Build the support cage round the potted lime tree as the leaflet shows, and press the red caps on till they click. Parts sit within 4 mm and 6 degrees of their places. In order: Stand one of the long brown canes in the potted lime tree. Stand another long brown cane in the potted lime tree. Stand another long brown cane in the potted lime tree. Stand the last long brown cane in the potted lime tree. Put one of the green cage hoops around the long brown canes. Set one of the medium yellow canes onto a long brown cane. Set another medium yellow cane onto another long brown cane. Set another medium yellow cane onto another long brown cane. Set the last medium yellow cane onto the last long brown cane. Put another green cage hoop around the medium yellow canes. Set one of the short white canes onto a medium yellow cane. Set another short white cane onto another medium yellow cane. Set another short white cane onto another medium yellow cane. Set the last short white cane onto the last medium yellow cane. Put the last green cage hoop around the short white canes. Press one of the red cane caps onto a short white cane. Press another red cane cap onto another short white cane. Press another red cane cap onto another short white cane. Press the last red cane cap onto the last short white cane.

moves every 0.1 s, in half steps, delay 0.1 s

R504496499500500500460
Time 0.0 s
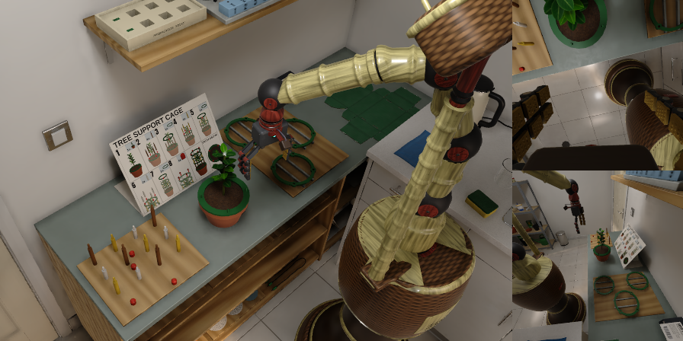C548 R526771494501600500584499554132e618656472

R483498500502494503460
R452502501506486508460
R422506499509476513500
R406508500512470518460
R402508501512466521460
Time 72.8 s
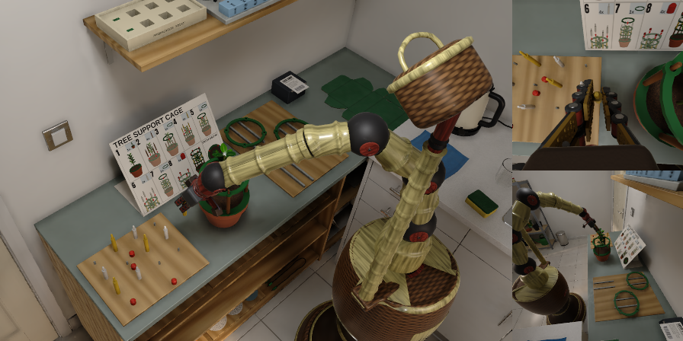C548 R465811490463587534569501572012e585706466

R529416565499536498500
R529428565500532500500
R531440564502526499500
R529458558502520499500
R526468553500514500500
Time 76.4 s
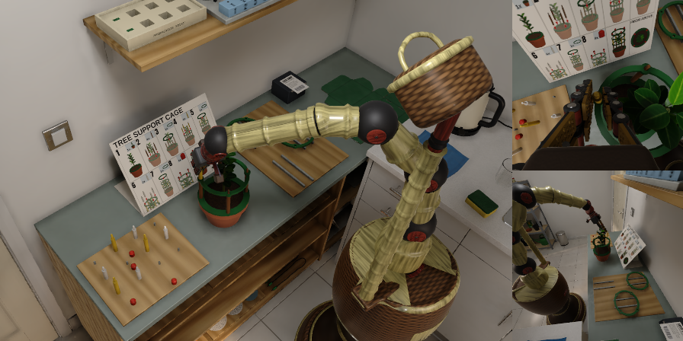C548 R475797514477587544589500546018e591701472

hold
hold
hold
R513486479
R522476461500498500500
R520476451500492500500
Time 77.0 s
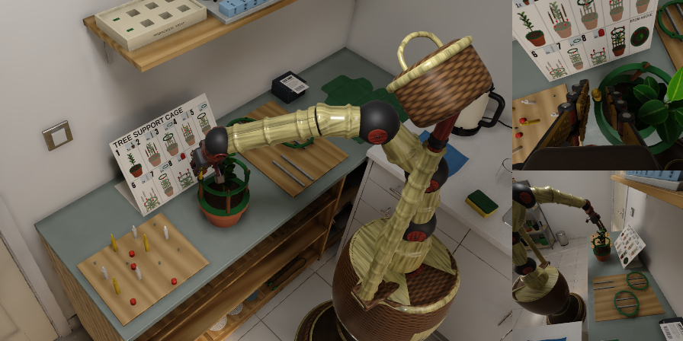C548 R476796512477587544589500546025e592701472

R508490454500486500500
R491508458500476500500
R478520460500470500500
R470526460500464500500
R467530457500462500500
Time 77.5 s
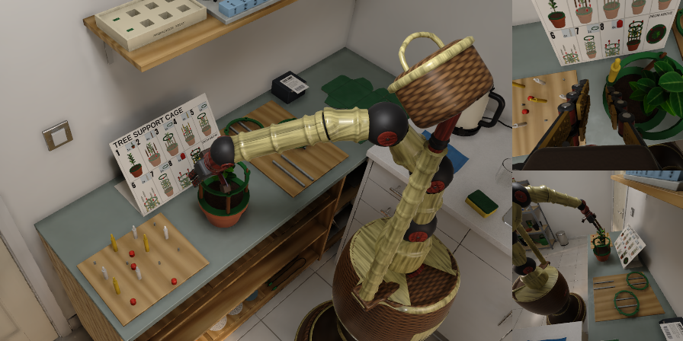C548 R475797500469587539579500561025e595699469

R465534459500460500500
R460538459498460501500
R457542461498460501500
R455542462499460503500
R455544462501460502500
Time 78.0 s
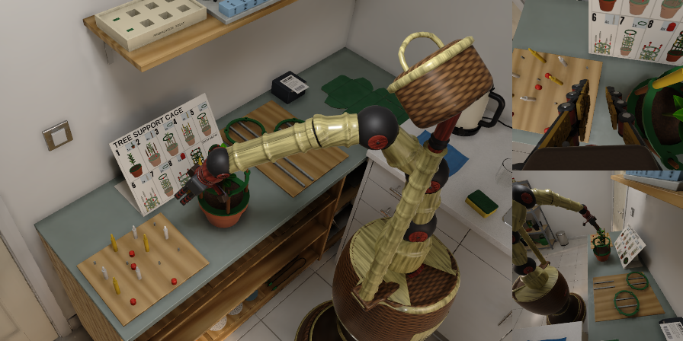C548 R464807490458587527554500584025e590702468

R455542462500460500500
R452546460498460501500
R449548460498462501500
R449550460499466503500
R452548460499470503500
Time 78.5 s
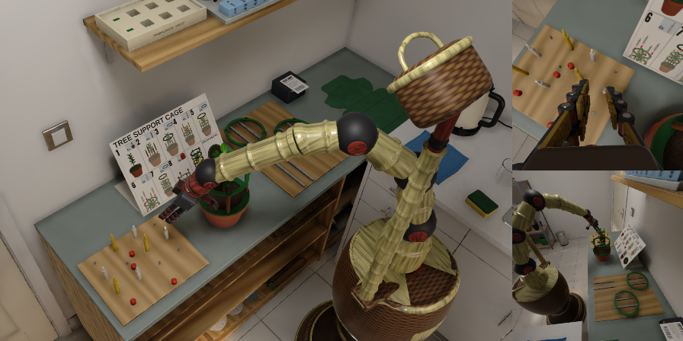C548 R451820481452587512523500597025e579708469

R457542464499476503500
R466532470498482501500
R482516483498490501500
R496502493
hold
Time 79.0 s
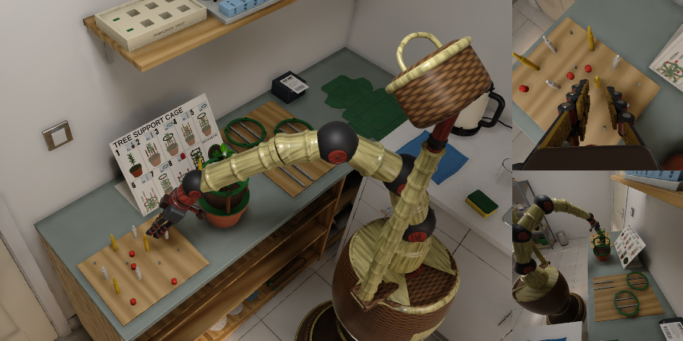C548 R442829474451587504508500600025e569716469

R504494499
hold
R493510500500500500507
R478532500
R468554502
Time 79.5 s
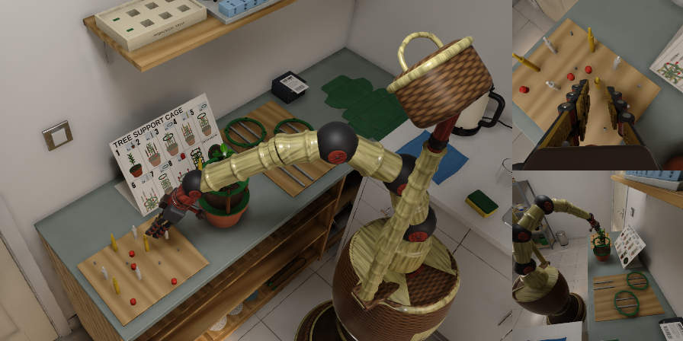C548 R441830474450587503507501600025e569717469

R463564503501498502500
R469558501
R480552499
R488540501
R493534500
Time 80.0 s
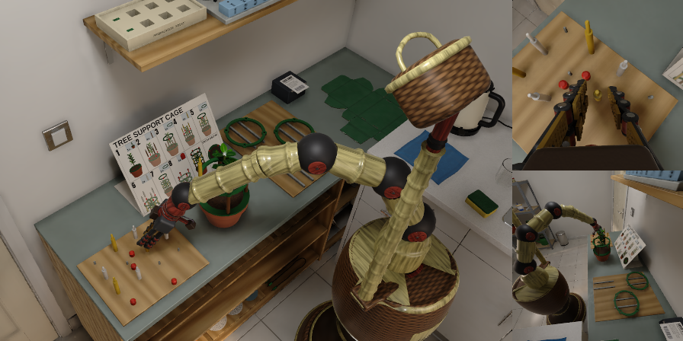C548 R433846475451587503507500600032e558728469

R496520501
hold
hold
hold
hold
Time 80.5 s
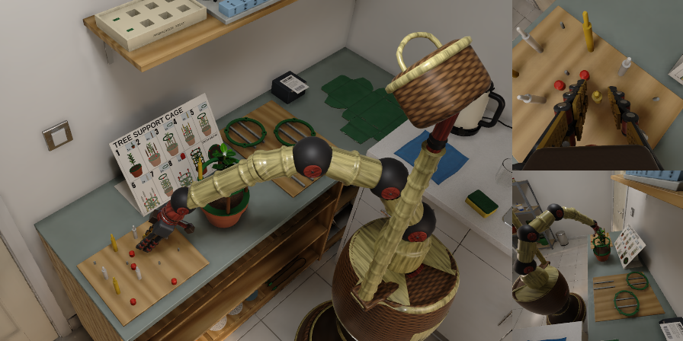C548 R432850475450587503507500600032e556732470

R502496499500500500468
hold
hold
hold
hold
hold
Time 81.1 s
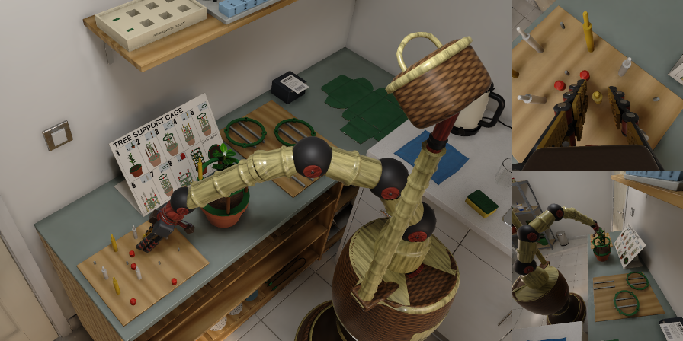C548 R432850475450587503507500600031e556732470

hold
hold
hold
hold
hold
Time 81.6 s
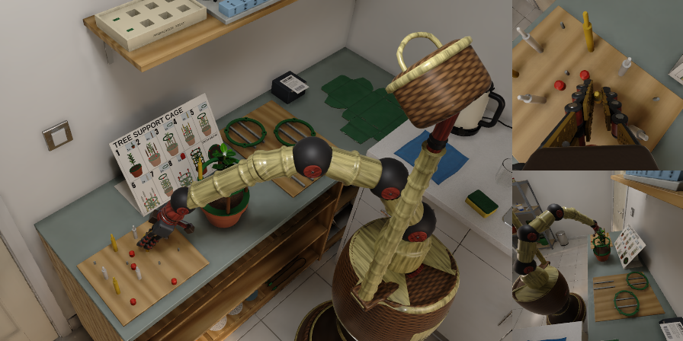C548 R432850475450587503507500600013e556732470

hold
R503474501
R503452501
R507426507
R514416517
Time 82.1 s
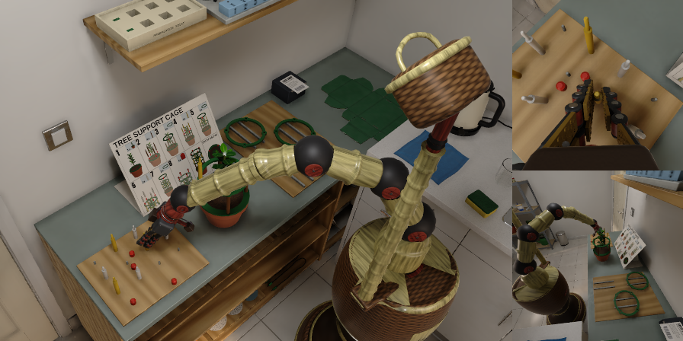C548 R432846475450587503507500600012e557730470

R520410533
R524406547
R532408558
R534410561500498500500
R537416566
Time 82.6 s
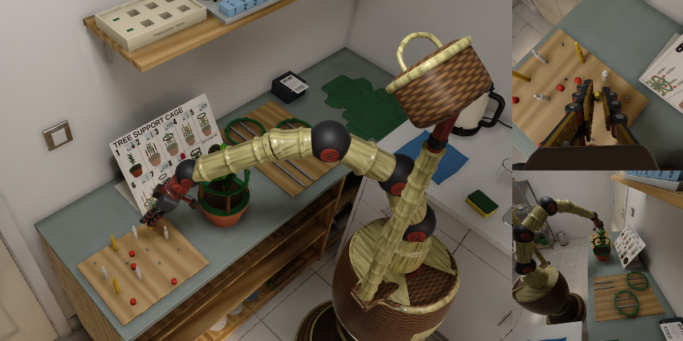C548 R436825484450586503506500600012e567718473

R539418568
R540420570
R544424572
R546428575502498499500
R550434577
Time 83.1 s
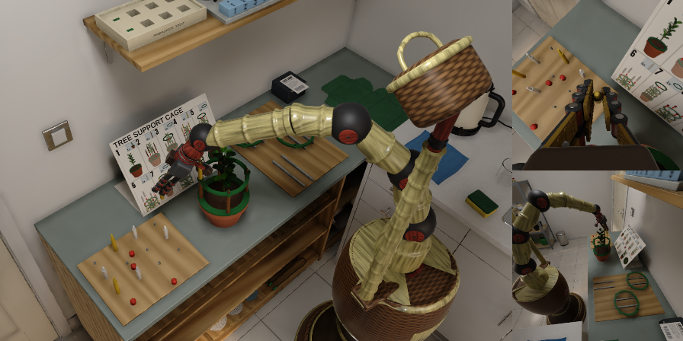C548 R446805501449586502506500600012e579708479

R555446581
R559454584
R564464585
R570470583
R577480576500498500500
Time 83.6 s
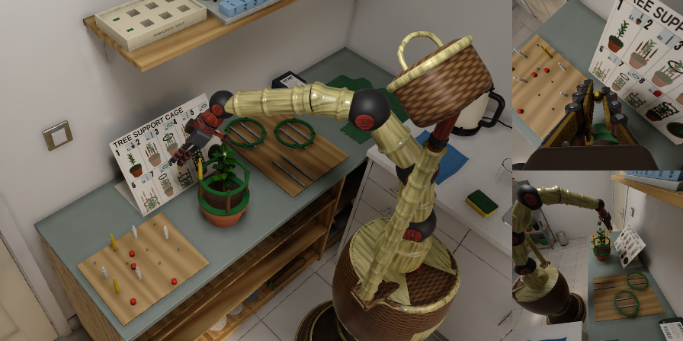C548 R459793521450586502504500600012e590702485

R582484568
R582490554
R577492540
R571498520
R564500505501500497500
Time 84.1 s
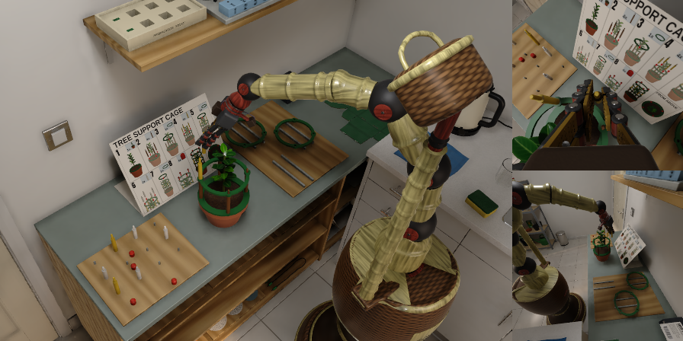C548 R479790537449586501503501600012e602697488

R551500497
R539498498
R523500499
R511498498
hold
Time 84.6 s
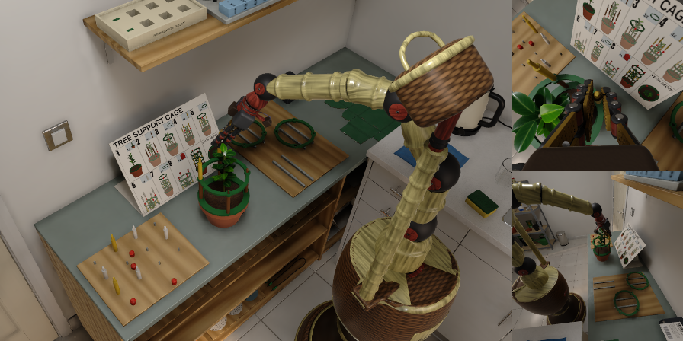C548 R490790537450586501503500600012e610694486

hold
hold
R504498499
R504502502
R504506502
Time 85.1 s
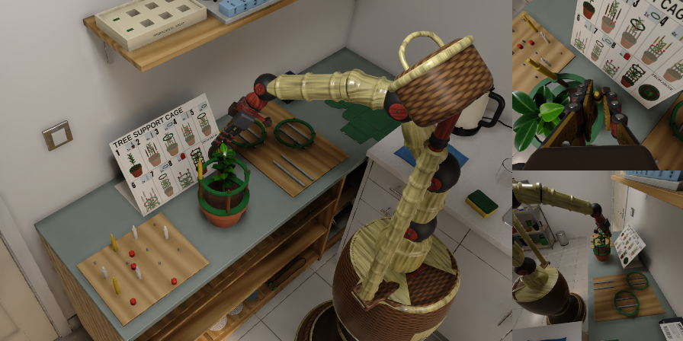C548 R490791537450587501503500600012e610694485

R503506501
R503506498
R503506498
R503508498
R503508501
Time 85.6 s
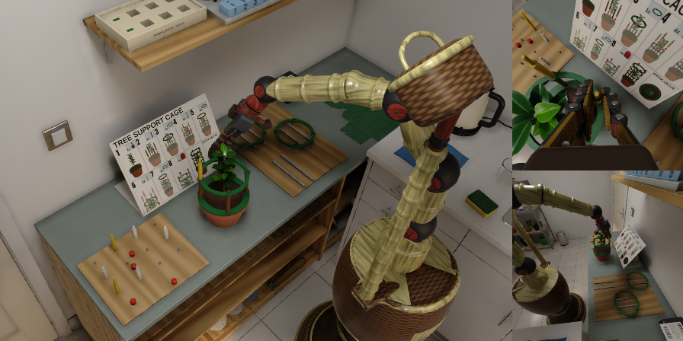C548 R490793537450587501503500600012e609695486

R503508501
R503508501
R503508498
R503508498
R504504499
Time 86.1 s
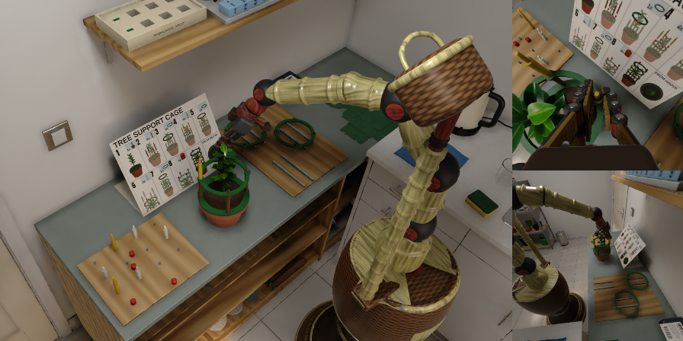C548 R490796537450587501503500600012e608695486

hold
hold
hold
R502498499500500500513
hold
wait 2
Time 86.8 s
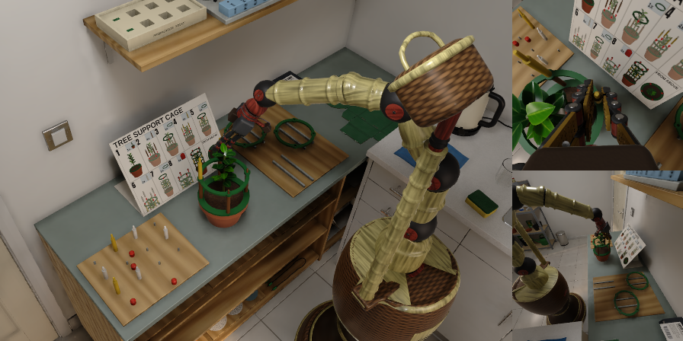C548 R490797538450587501503500600012e608696487

hold
hold
R504496499
hold
hold
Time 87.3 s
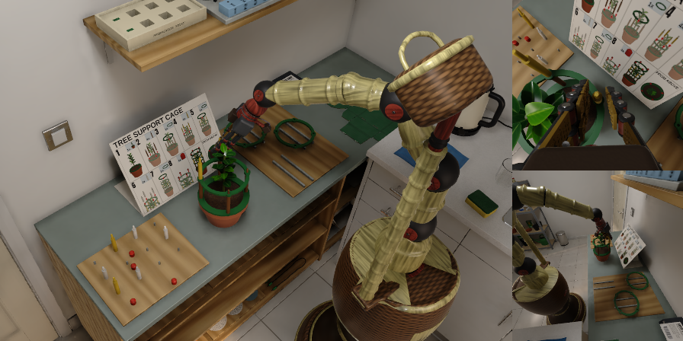C548 R490797538450587501503500600025e608696487

hold
R526482499
R549466498
R555446499
R543440500
R514436503
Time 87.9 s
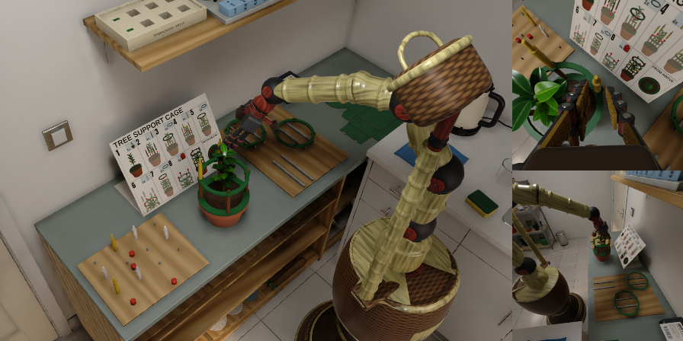C548 R497792537450586501503500600025e615693484

R492438503
R461444500
R440458492
R418482483
R410500474
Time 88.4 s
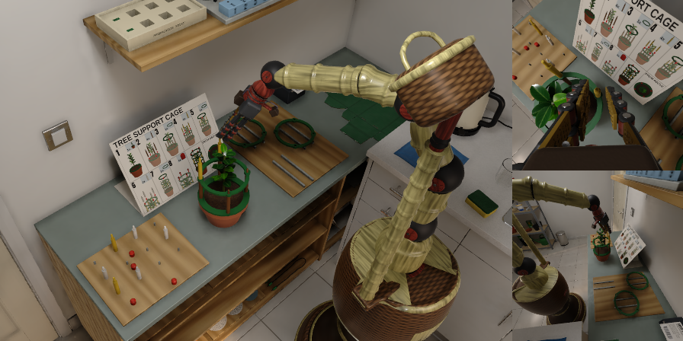C548 R492778537450587501503500600025e614692483

R407518461501502502500
R410528452
R417538445
R421540440
R426544436
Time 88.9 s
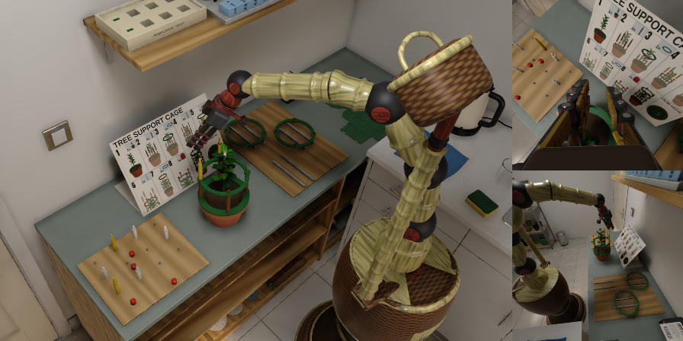C548 R469784528451587502504500600025e597698486

R429546434
R433548432
R434548431499502503500
R437548427
R438550426
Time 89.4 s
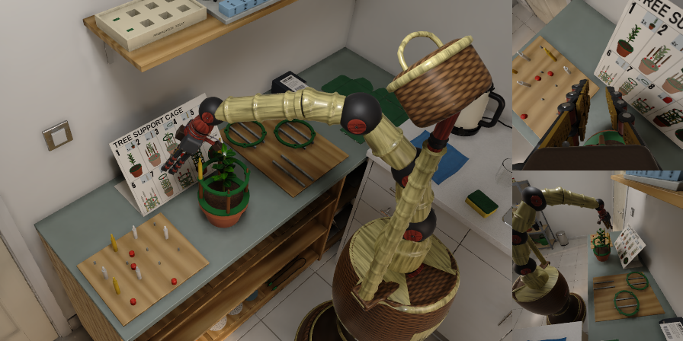C548 R450797512451587503505500600025e582706483

R438550426
R439552428
R440552429
R442554428
R444556431
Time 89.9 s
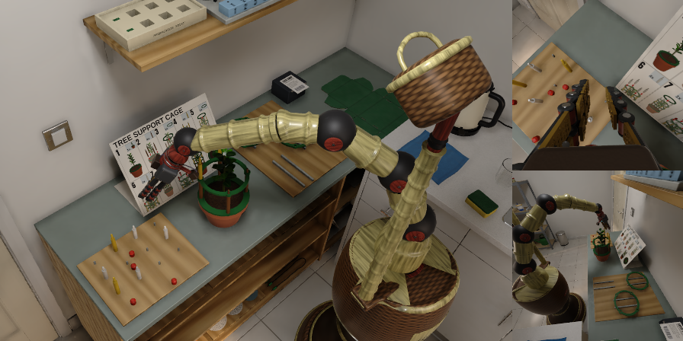C548 R433811494451587503505500600025e567716477

R447554432
R453548440
R459542446
R467536455
R474528465
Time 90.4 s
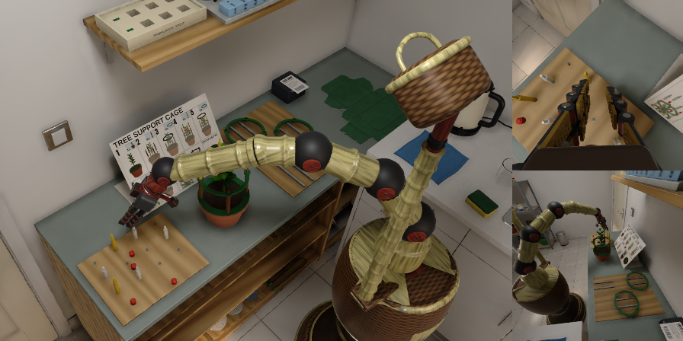C548 R419824478451587503505500600025e554730471

R486514478
hold
hold
R506494501498502501500
hold
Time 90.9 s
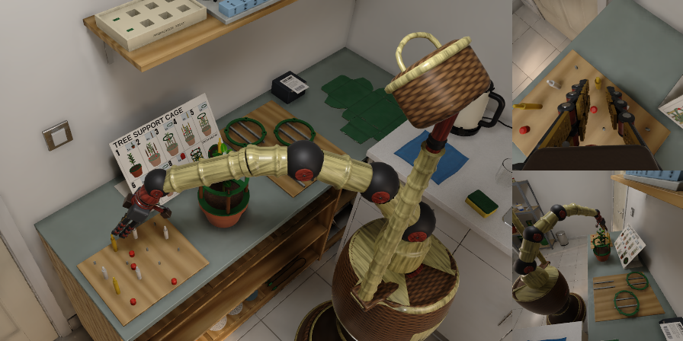C548 R415829473450587503505500600025e551734469

hold
hold
R488518501500500500507
R472542502
R462566501
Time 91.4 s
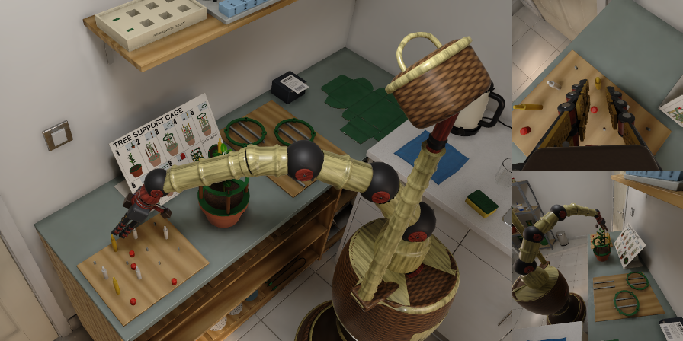C548 R415830473450587503506500600025e550735469

R464566500501500502500
R474556501
R486544500
R493534500
R496526501
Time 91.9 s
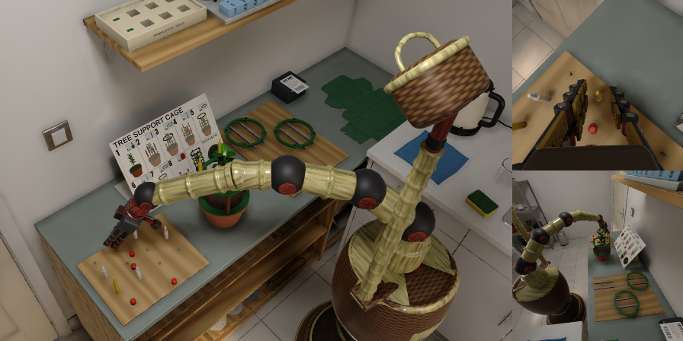C548 R406846474450587503506500600032e541750469

R498514501
hold
R504496499
hold
hold
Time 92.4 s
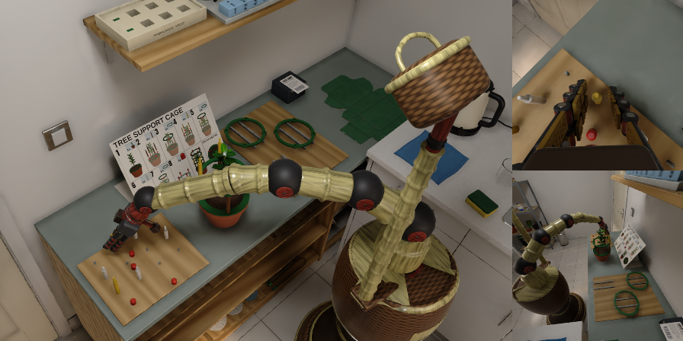C548 R405850474450587503506500600032e540754469

R502496499500500500468
hold
hold
hold
hold
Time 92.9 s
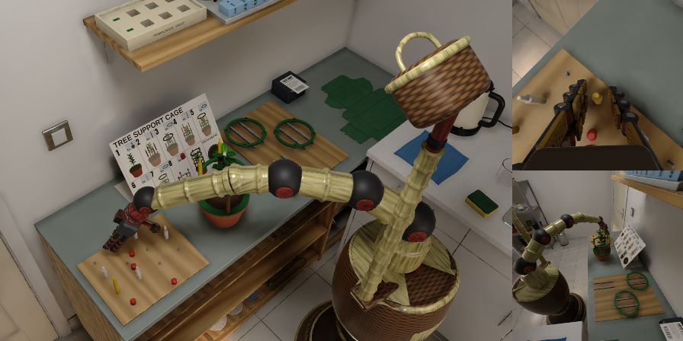C548 R405850474450587503506500600032e540754469

hold
hold
hold
hold
hold
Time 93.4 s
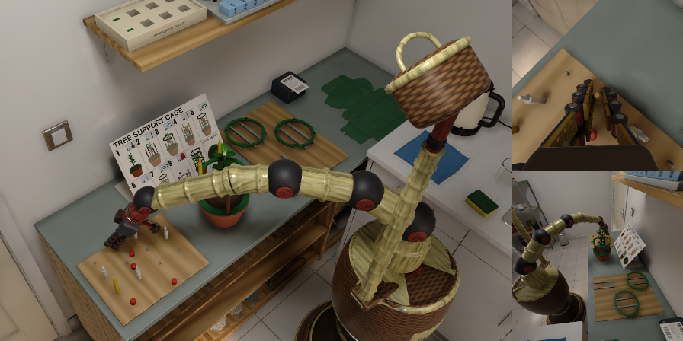C548 R405850474450587503506500600012e540754469

hold
hold
R504474499
R507452500
R513432501
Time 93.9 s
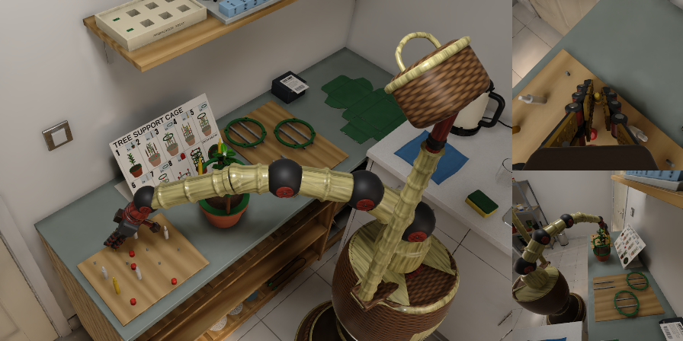C548 R405848474450587503506500600012e540753469

R527430504
R547430509500502500500
R566426516500506500500
R581428520
R591432521501506497500
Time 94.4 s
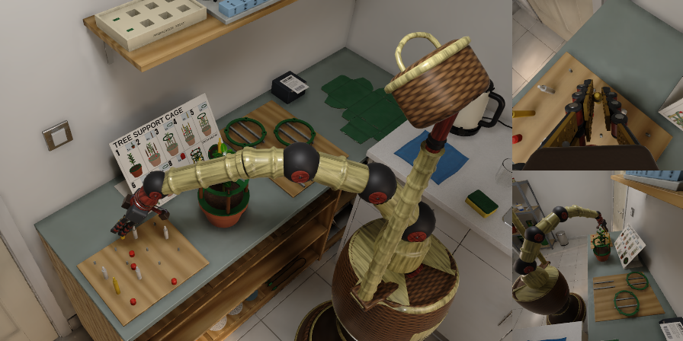C548 R415831476449586504508500600012e549737470

R594440521501506497500
R595442523501508497500
R597444522501506497500
R598444524501506497500
R598444524501506497500
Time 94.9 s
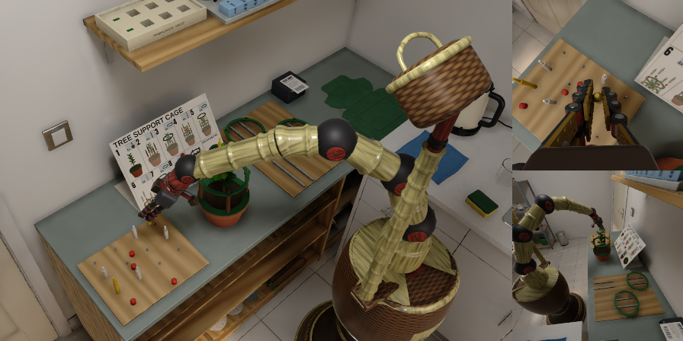C548 R438817482449586507513500599012e569716471

R598446524501506497500
R599446522501506497500
R599446522501506497500
R599446522501508497500
R599448525501508497500
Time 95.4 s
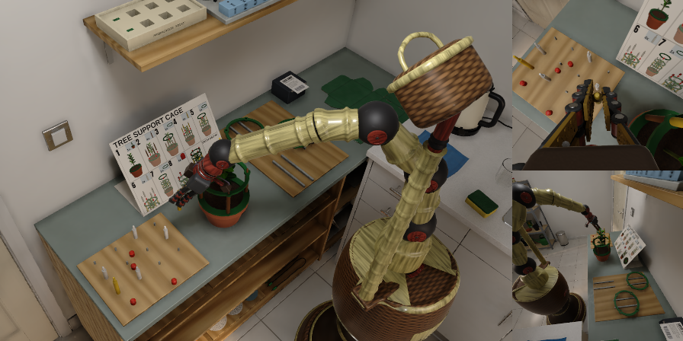C548 R463804487450586510518500598012e591701471

R600454527501506497500
R598458528499506498500
R591464528499506498500
R583468526
R570476525501504497500
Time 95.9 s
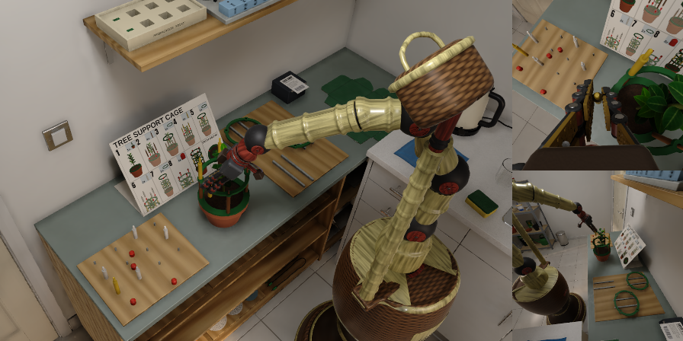C548 R486794494451586512524500597012e614692471

R559482520
R547486516
R536488514
R523492509
R509494503
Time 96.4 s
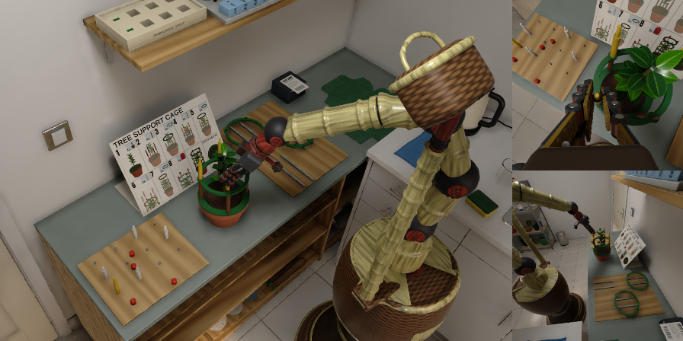C548 R498790498451587513525500597012e626689469

hold
hold
hold
R504496499
R504500499
R504506499
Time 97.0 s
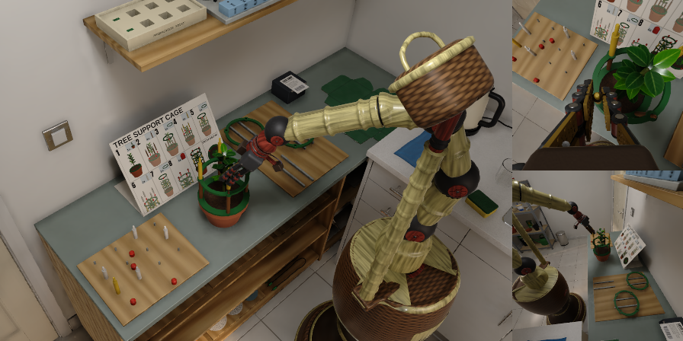C548 R499790499452587513525500597012e627689469

R503508501
R503508501
R504506499
R504508499
R504506499
